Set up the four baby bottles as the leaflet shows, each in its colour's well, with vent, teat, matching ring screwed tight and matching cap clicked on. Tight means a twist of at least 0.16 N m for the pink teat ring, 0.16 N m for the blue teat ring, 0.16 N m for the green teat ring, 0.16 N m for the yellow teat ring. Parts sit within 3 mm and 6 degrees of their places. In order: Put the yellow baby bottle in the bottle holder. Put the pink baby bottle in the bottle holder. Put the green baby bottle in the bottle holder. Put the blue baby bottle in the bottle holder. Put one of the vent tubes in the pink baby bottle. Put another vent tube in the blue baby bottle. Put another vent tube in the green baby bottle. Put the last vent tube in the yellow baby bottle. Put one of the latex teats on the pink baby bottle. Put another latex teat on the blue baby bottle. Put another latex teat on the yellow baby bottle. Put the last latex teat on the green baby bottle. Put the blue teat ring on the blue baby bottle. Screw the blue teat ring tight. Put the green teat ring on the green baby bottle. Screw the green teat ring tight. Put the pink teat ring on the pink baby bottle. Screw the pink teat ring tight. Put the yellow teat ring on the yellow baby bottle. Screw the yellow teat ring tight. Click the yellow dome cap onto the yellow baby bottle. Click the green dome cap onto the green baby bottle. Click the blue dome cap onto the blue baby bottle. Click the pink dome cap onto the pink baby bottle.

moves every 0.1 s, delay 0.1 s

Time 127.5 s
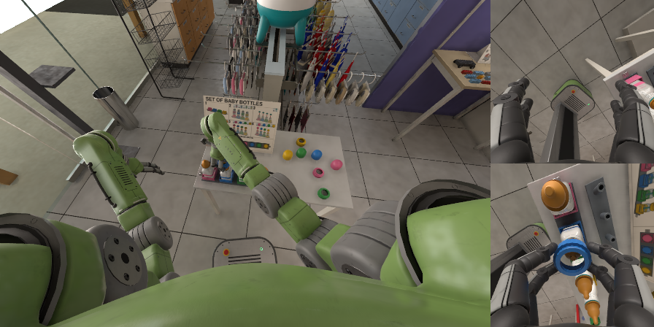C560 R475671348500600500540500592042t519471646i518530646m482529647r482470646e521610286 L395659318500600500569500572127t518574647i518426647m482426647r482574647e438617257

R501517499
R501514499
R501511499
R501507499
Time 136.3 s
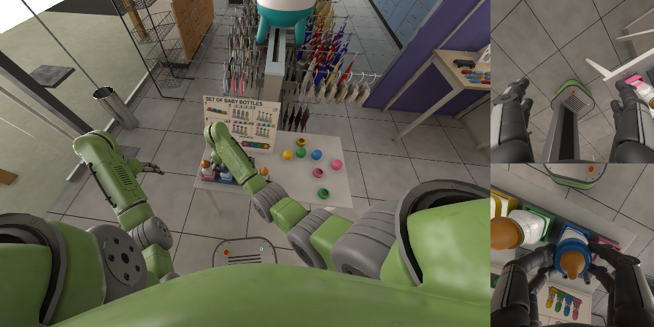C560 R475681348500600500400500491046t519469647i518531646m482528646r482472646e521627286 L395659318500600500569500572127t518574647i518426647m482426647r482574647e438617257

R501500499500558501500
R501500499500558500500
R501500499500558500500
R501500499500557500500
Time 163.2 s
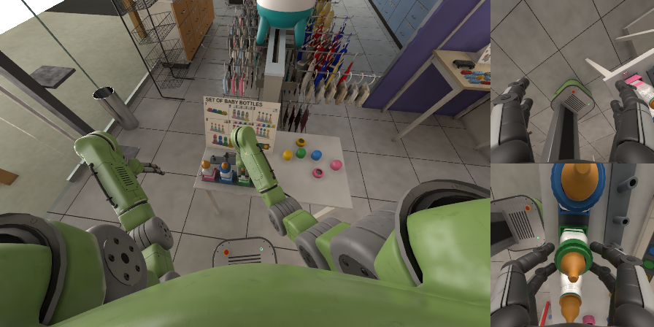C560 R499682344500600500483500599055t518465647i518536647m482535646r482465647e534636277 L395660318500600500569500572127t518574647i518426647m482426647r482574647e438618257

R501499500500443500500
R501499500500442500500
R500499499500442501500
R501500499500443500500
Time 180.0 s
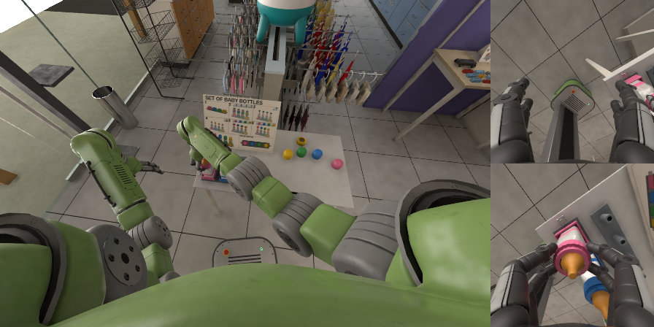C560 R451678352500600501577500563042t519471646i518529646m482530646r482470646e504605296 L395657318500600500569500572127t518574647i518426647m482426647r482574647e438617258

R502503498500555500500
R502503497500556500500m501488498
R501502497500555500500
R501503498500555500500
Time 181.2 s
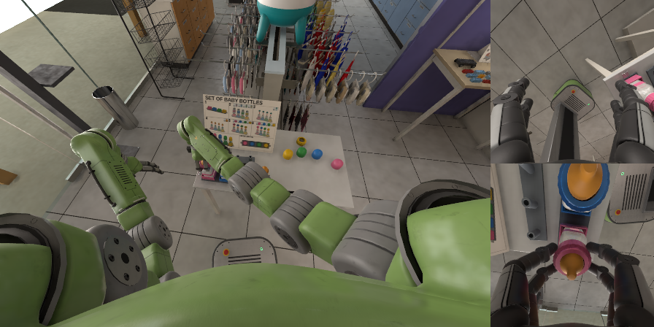C560 R451678352500600500472500404042t519471646i518529646m482530646r482470646e504612296 L395657318500600500569500572127t518574647i518426647m482426647r482574647e438617258

R502503498500555500500
R502503498499556500500
R501503499499555500500
R501503499500555500500
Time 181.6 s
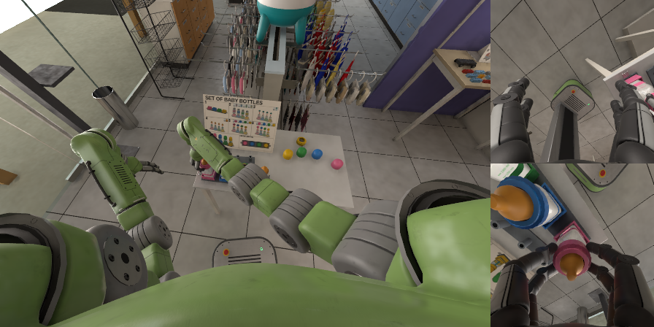C560 R451678352500600500416500446042t519471646i518529646m482530646r482469646e504613296 L395657318500600500569500572127t518574647i518426647m482426647r482574647e438617258

R502503499500555500500
R502503498500555500500
R502503499500555500500
R502503499499555500500
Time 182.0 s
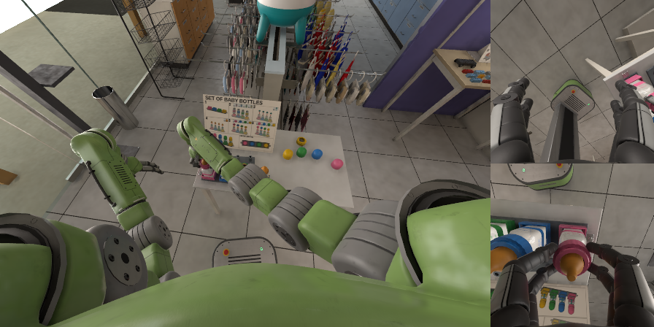C560 R451679352500600501403500523042t519471646i518529646m482530646r482469646e504614295 L395657318500600500569500572127t518574647i518426647m482426647r482574647e438617258

R502503499499555500500
R502503498500553500500
R502503498500545500500
R502503498500534500500
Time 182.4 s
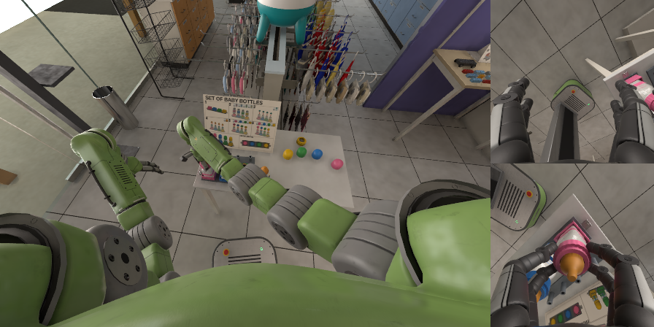C560 R451679352500600500447500585042t519471646i518529646m482530646r482469646e504614295 L395657318500600500569500572127t518574647i518426647m482426647r482574647e438617258

R502502498500519500500
R502502498500507500500
hold
hold
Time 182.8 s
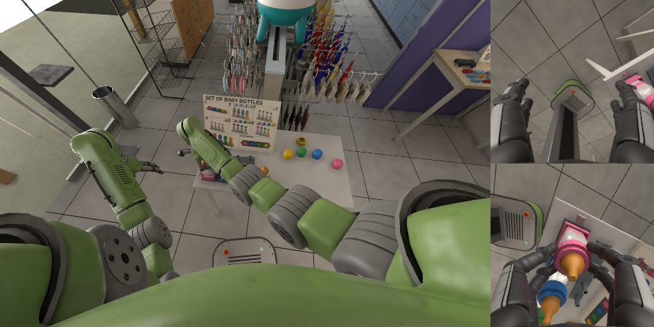C560 R451679351500600500469500595042t519471646i518529646m482530646r482469646e504614295 L395657318500600500569500572127t518574647i518426647m482426647r482574647e438617258

R503501498t500505499i501492499m501491498r501509498
R503500498t500502500i500497500m500497500r500503500
Rt500499500i500501500m500501500r500499500
Rt500499500m500501500r500499500
Rt500498500i500501500m500502500r500498500
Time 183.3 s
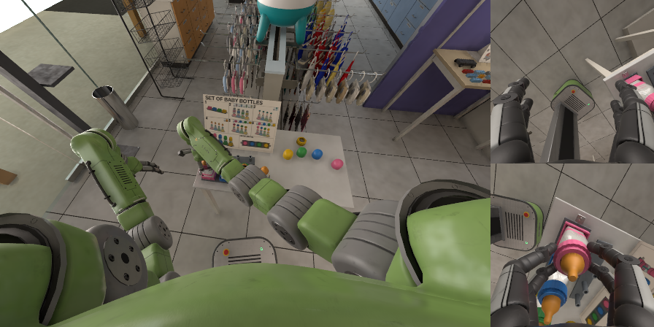C560 R451679351500600500469500595045t519469646i518531646m482532647r482468647e504615295 L395657318500600500569500572127t518574647i518426647m482426647r482574647e438617258

R501500499500498500500t500497500i500502500m500502500r500498500
R501500499500487500500t500497500i500503500m500503500r500497500
R501499499500473500500
R501499499500458500500
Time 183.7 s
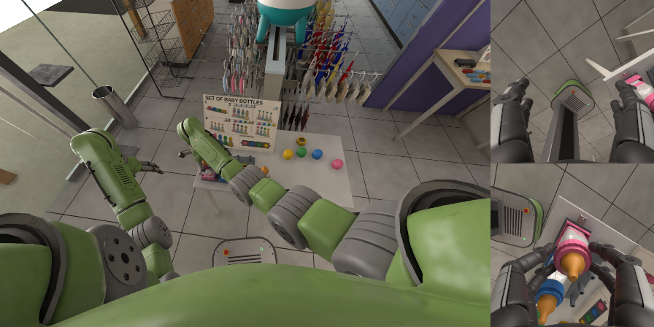C560 R451679351500600500444500583051t519466646i518534646m482535646r482465647e504615295 L395657318500600500569500572127t518574647i518426647m482426647r482574647e438617257

R501499499500448500500t500499500i500501500
R501499499500443500500i500501500
R501499499499442500500t500499500i500501500
R502499499499443500500i500501500
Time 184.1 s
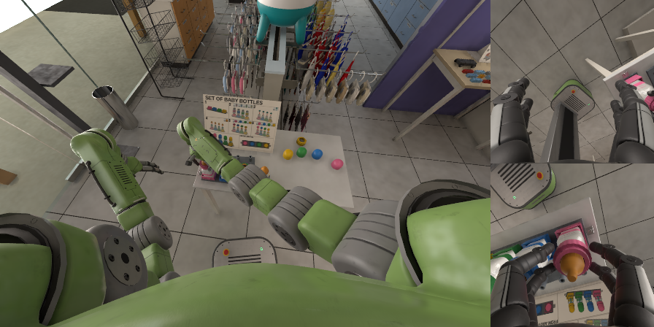C560 R451679351500600500403500523053t519466646i518534646m482535646r482465647e504614295 L395657318500600500569500572127t518574647i518426647m482426647r482574647e438617258

R502499499500443500500
R501499499500442500500
R501499499500442500500
R501499499500442500500
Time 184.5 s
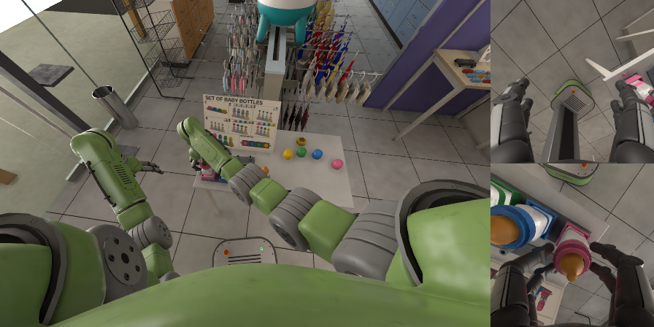C560 R451679351500600500419500442053t519465646i518535646m482535646r482465647e504613295 L395657318500600500569500572127t518574647i518426647m482426647r482574647e438617257

R501499499500442500500
R501499499500442500500
R501499498500442500500
R501499498500443500500
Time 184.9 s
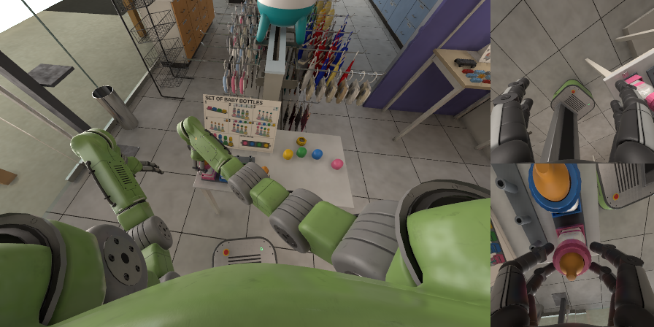C560 R451679351501600500503500400053t519465646i518535646m482535646r482465647e504611295 L395657318500600500569500572127t518574647i518426647m482426647r482574647e438617257

R501499499500442501500
R502500499500442500500e500493502
R502499499500444500500
R501498499500453500500
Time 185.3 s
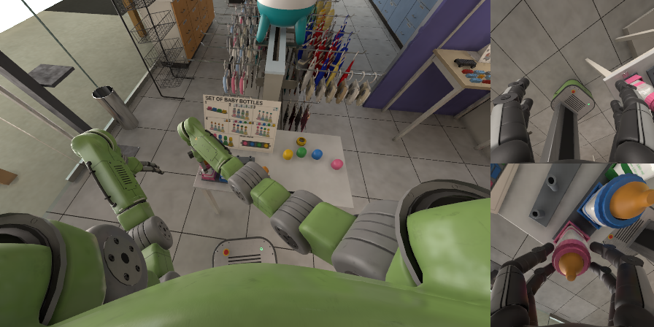C560 R451680351500600500570500428053t519465646i518535646m482535646r482465647e504610295 L395659318500600500569500572127t518574647i518426647m482426647r482574647e438618257

R501500499500465500500
R501499499500481500500
hold
hold
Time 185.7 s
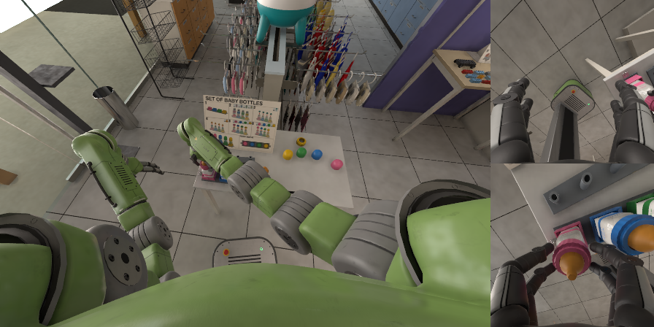C560 R451680351501600500589499455053t519465646i518535646m482535646r482465647e504609295 L395658318500600500569500572127t518574647i518426647m482426647r482574647e438618257

hold
Rt500502500i500498500m500497500r500503500
R501500499t500504500i500495500m500495500r500505500
Rr500505500
R501500499500502501500t500504500i500495500m500495500r500505500
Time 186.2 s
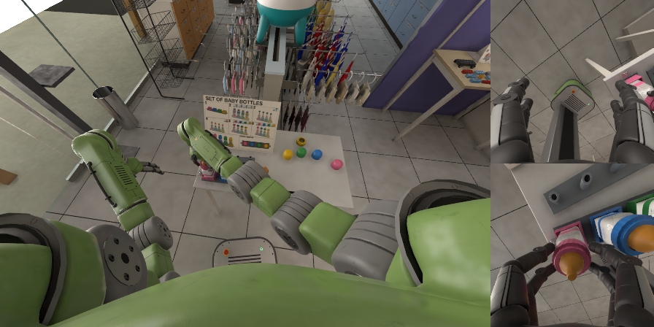C560 R451680351500600500589500455047t519468646i518531646m482531647r482469647e504609295 L395658318500600500569500572127t518574647i518426647m482426647r482574647e438618257

R501499499500513501500t500499500i500500501m500495500r500501500
R502499499500527500500t500501500i500498500m500498500r500502500
R501500499500541500500t500505499i500493498m500493498r500507498
R501500499500552500500t500509498i500487497m500489497r500513497
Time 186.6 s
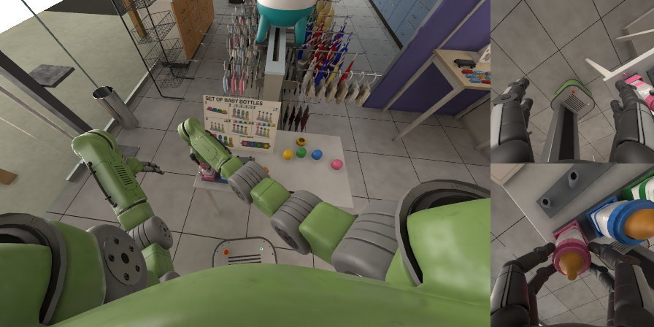C560 R451680351500600500567500425047t519468646i518531647m482530647r482469647e504610295 L395658318500600500569500572127t518574647i518426647m482426647r482574647e438618257

R501499499500557500500
R502499499500558500500i500489498
R502499499500558500500
R502499499500559500500
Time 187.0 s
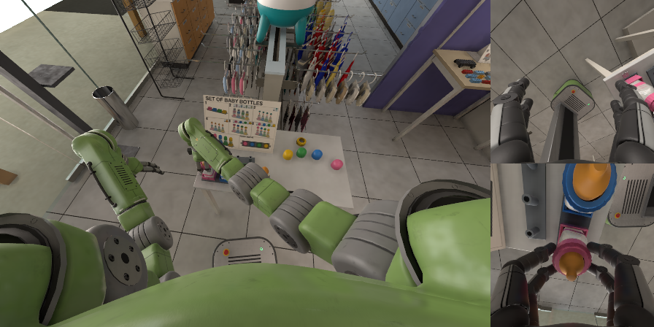C560 R451680351500600500477500403045t519469646i518530646m482529646r482471646e505612295 L395658318500600500569500572127t518574647i518426647m482426647r482574647e438618257

R501499499500559499500r500511498
R501500498500558499500
R501500498500557500500
R501500498500558500500
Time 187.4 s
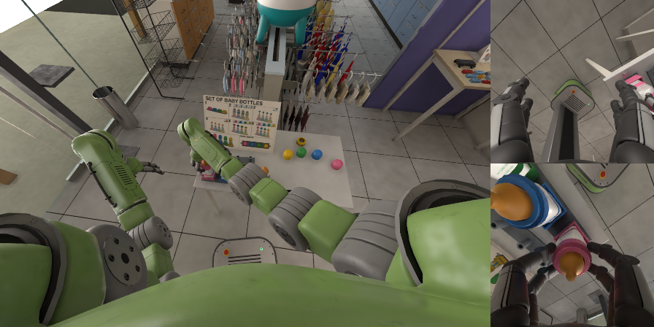C560 R451681351500600500416500446045t519469646i518530646m482529646r482471646e504613295 L395658318500600500569500572127t518574647i518426647m482426647r482574647e438618257

R502500499500558500500
R502500499500559500500
R501500498500559500500
R501500498500558500500
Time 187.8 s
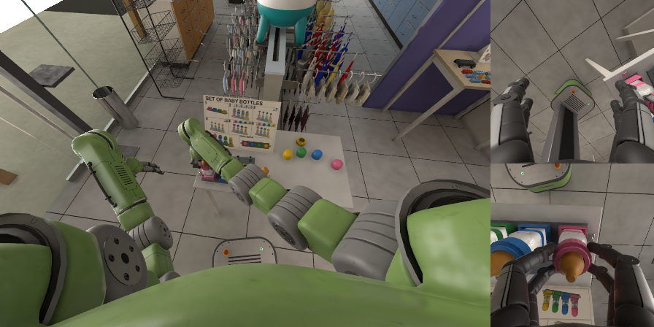C560 R451681351500600500405500530045t519469646i518530646m482529646r482471646e504614295 L395658318500600500569500572127t518574647i518426647m482426647r482574647e438618257

R501500498500558500500
R502500499500556500500
R501500499500547500500
R501500499500536500500
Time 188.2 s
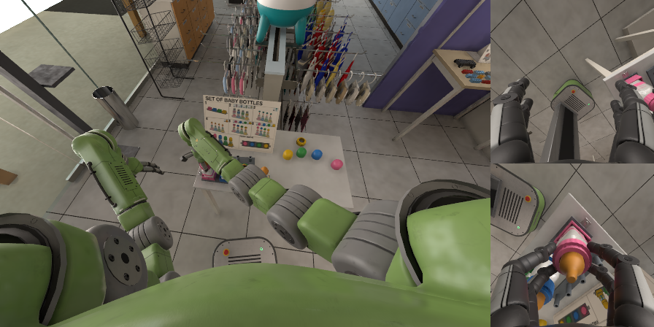C560 R451681351500600500455500589045t519469646i518530646m482529646r482471646e504615295 L395658318500600500569500572127t518574647i518426647m482426647r482574647e438618257

R501499498500520500500
hold
hold
Rt500506499i500491498m500493499r500508498
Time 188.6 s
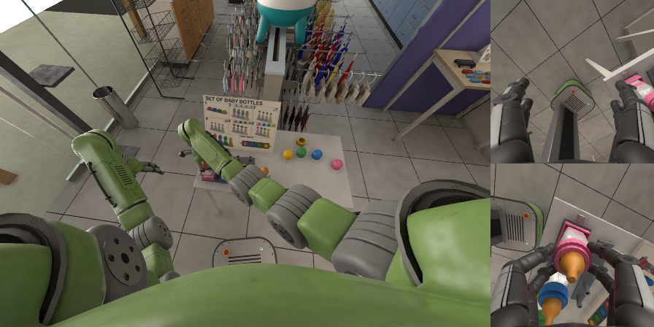C560 R451681351500600500471500596046t519469646i518531647m482529646r482470647e504615295 L395658318500600500569500572127t518574647i518426647m482426647r482574647e438618257

Rt500502500i500497500m500498500r500503500
R501498499t500499500i500501500m500501500r500499500
Rt500499500i500501500m500501500r500499500
R501499499t500498500i500502500m500501500r500498500
R501499499500498500500t500498500i500502500m500502500r500498500
R501499499500487500500t500497500i500503500m500503500r500497500
R501499499500473500500t500499500i500502500
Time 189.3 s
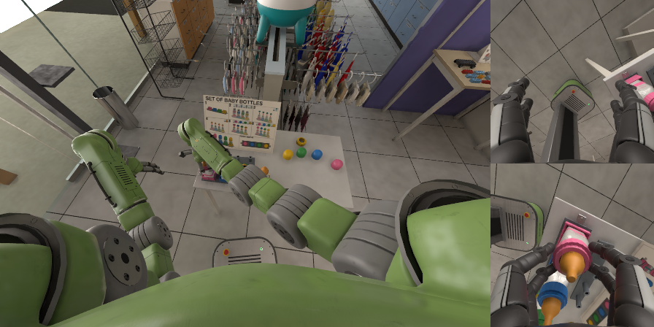C560 R451681351500600500463500593052t519466646i518533647m482532646r482468647e504615295 L395658318500600500569500572127t518574647i518426647m482426647r482574647e438618257

R502499499500459500500m500501500
R501499499500448500500
R501499499500443500500
R501498499500443501500
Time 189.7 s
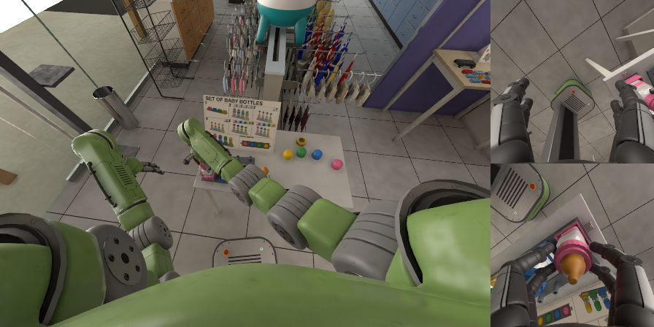C560 R451681351501600500411500546053t519465646i518534647m482533646r482466647e504614295 L395658318500600500569500572127t518574647i518426647m482426647r482574647e438618257

R501499499500443500500
R502499499500442500500
R501499499500442500500m500501500
R501499499500443500500i500501500m500502500r500498500
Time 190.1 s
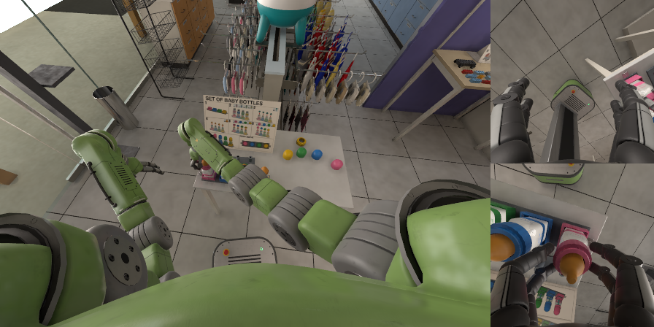C560 R451681351500600500407500463053t519465646i518534647m482533646r482466647e504614295 L395658318500600500569500572127t518574647i518426647m482426647r482574647e438618257

R501499499500443500500
R502499499500443500500t500499500
R501499499500443500500
R501499499500442500500
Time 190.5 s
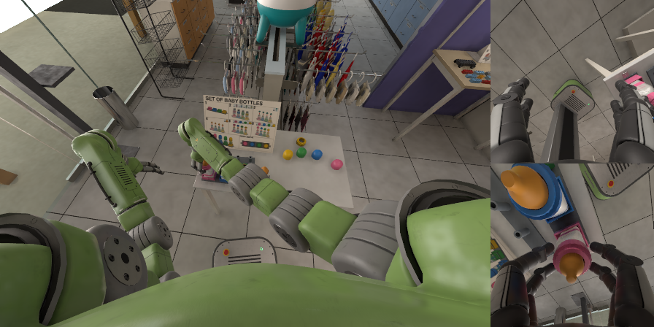C560 R451681351500600500477500403054t519465646i518535647m482535646r482465647e504613295 L395658318500600500569500572127t518574647i518426647m482426647r482574647e438618257

R501499499500442500500
R501499499500442500500
R501499499500442500500
R501499499500444500500
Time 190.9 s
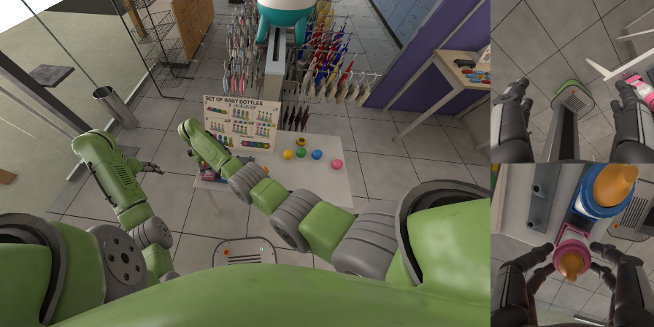C560 R451681351500600500551500414054t519465646i518535647m482535646r482465647e504611295 L395658318500600500569500572127t518574647i518426647m482426647r482574647e438618257

R502499499500453500500
R502499499500465500500
R502500498500481500500
R501499498
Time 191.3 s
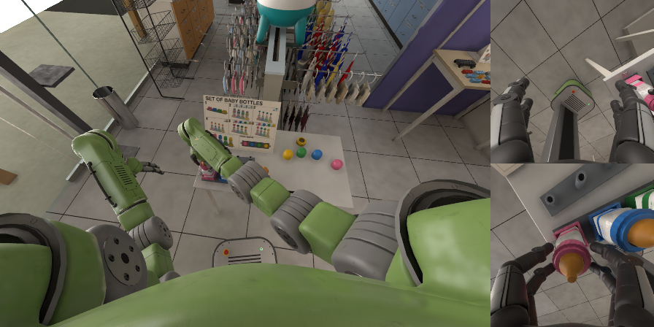C560 R451681351501600500587499451054t519465646i518535647m482535646r482465647e504610295 L395658318500600500569500572127t518574647i518426647m482426647r482574647e438618257

hold
R501499499500500500500
R501499499
Rt500502500i500497500m500498500r500503500
R501499499t500504500i500495500m500495500r500505500
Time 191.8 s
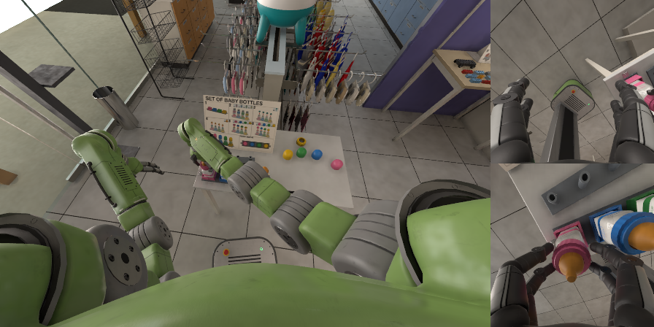C560 R451681351501600500588499452054t519465646i518535647m482535646r482465647e504610295 L395658318500600500569500572127t518574647i518426647m482426647r482574647e438618257

R500500499t500504500r500505500
Rt500504500i500495500m500495500r500505500
R501500499500502501500t500504500i500495500m500496500r500505500
R501500499500513501500t499500500i500499500m500499500r500501500
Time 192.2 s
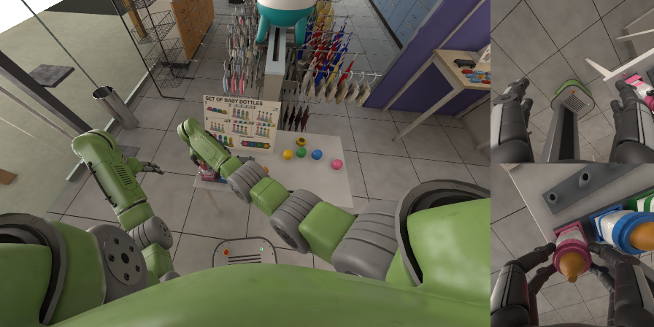C560 R451681351500600500587500451046t519469646i518531647m482530646r482470647e504610296 L395658318500600500569500572127t518574647i518426647m482426647r482574647e438618257

R501500499500527500500t500503500i500494499m500494499r500506499
R501500499500541500500t500507498i500488497m500489497r500511497
R501500499500552500500t500508498i500487497m500488497r500512497
R501499499500557500500i500488497
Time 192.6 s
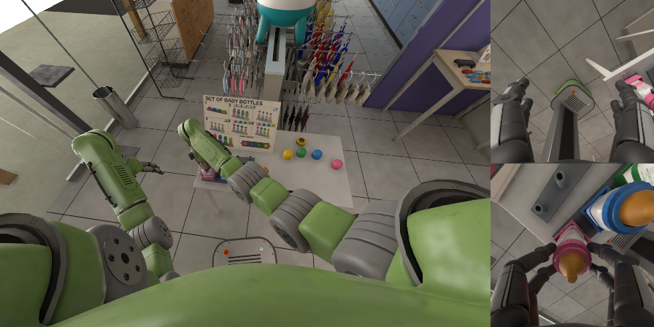C560 R451681351500600500547500412044t519470646i518530646m482529646r482471646e504611296 L395658318500600500569500572127t518574647i518426647m482426647r482574647e438618257

R501499499500558500500
R502500499501558500500
R502499498500558500500m500490498
R501499498500558500500
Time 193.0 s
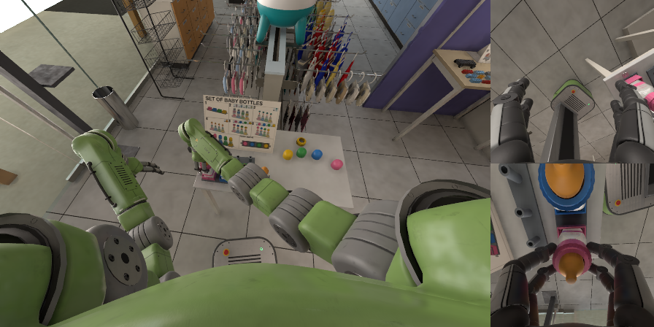C560 R451681351500600500463500407044t519470646i518529646m482529646r482471646e504613295 L395658318500600500569500572127t518574647i518426647m482426647r482574647e438618257

R501500499500558500500
R501500499500557500500
R501499499500558500500
R501499498500558500500
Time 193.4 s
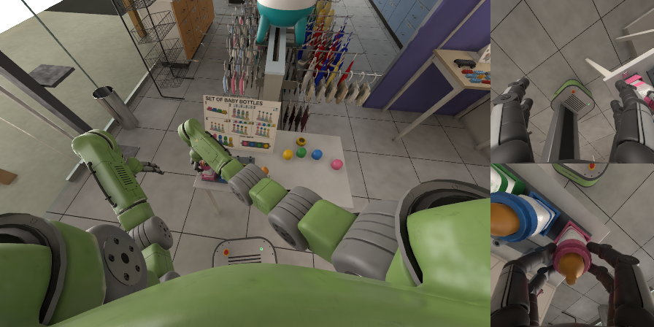C560 R451681351500600500405500468044t519470646i518529646m482529646r482471646e504614295 L395658318500600500569500572127t518574647i518426647m482426647r482574647e438618257

R501500498500558500500
R501500499500558500500
R501500499500556500500
R501499498500548501500
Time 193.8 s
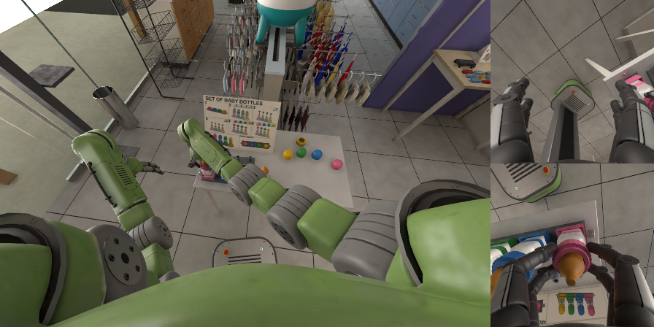C560 R451681351501600500413501549043t519470646i518529646m482529646r482471646e504614295 L395658318500600500569500572127t518574647i518426647m482426647r482574647e438618257

R501499498500536501500
R501499498500521500500
hold
hold
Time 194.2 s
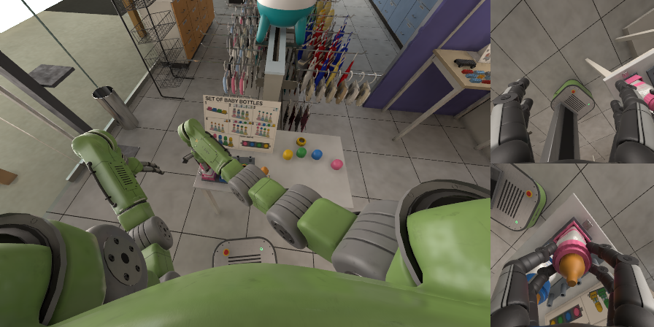C560 R451681351500600500434500575042t519470646i518528646m482530646r482471646e504614295 L395658318500600500569500572127t518574647i518426647m482426647r482574647e438618257

hold
Rt500503499i500495499m500494499r500506499
R501498499t500499500i500499500m500499500r500501500
Ri500501500m500501500r500499500
Rt500498500i500502500m500501500r500499500
Rt500498500i500502500m500502500r500498500
Rt500497500i500502500m500502500r500498500
